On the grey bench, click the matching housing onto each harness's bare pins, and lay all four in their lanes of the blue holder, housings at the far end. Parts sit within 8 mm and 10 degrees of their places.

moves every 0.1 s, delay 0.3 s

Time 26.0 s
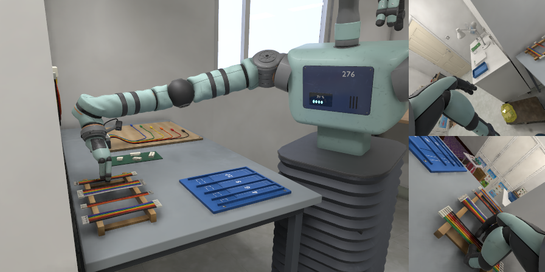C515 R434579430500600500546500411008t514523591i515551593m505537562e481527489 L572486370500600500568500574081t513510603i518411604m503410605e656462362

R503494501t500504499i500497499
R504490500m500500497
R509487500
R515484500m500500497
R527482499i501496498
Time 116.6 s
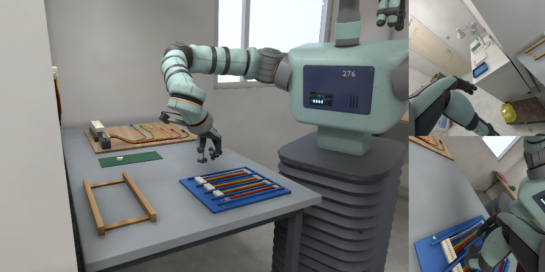C515 R500567436500600500577500564010t514523590i514555592m505537562e479499489 L572487370500600500568500574081t513510603i518411604m503410605e656462362

R474498518500540500500
R474498518500540500500e504493538
R474498519500541500500e507491539
R475498518499541501500e509492538
R475499518499540501500e510493533
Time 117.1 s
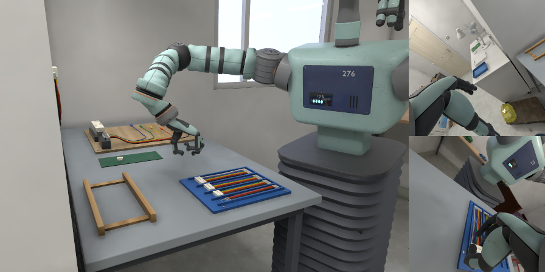C515 R485566445500600500600500491010t514523590i514555592m505537562e479497513 L572486370500600500568500574081t513510603i518411604m503410605e656462362

R474499518500540500500
R474499517500540500500
R475500517500540500500
R475500518500541500500
R474500518499541501500
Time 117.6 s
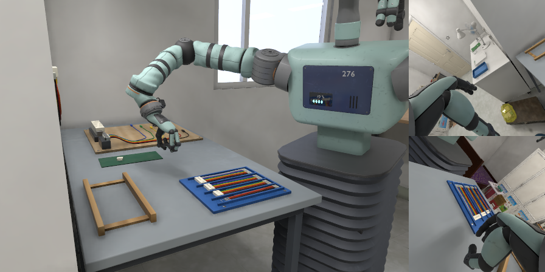C515 R470566455500600500563500423010t514523590i514555592m505537562e485492532 L572486370500600500568500574081t513510603i518411604m503410605e656462362

R474500517499541501500
R475500517500540501500
R475501517500540501500
R475501517500541500500
R475502517500541500500
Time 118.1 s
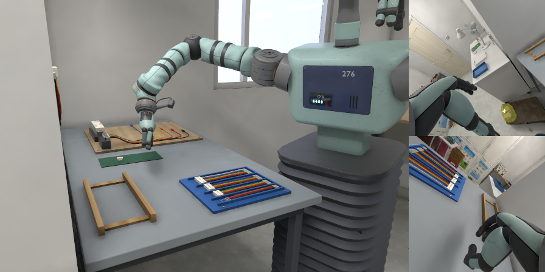C515 R457567464500600500497500400010t514523590i514555592m505537562e491489541 L572486371500600500568500574081t513510603i518411604m503410605e656462362

R474502516500541501500
R473503517501541502500
R474504517501541501500
R475506516500540501500
R477509514501534502500e488505482
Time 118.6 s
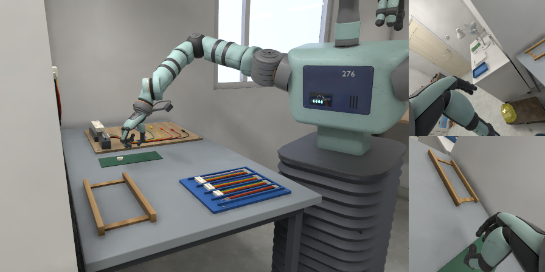C515 R441569475501600500422501437010t514523590i514555592m505537562e493488544 L572486370500600500568500574081t513510603i518411604m503410605e656462362

R482512511501525501500e488506482
R491506506501513501500
R498501502
hold
hold
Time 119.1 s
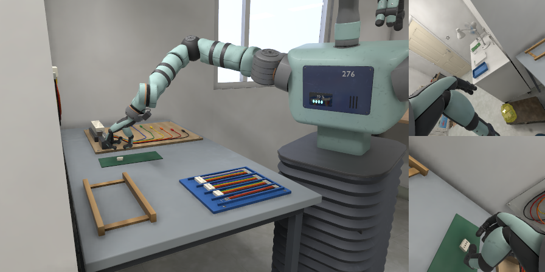C515 R429575482501600499400501493010t514523590i514555592m505537562e488491537 L572486370500600500568500574081t513510603i518411604m503410605e656462362

hold
hold
hold
R502498499
hold
hold
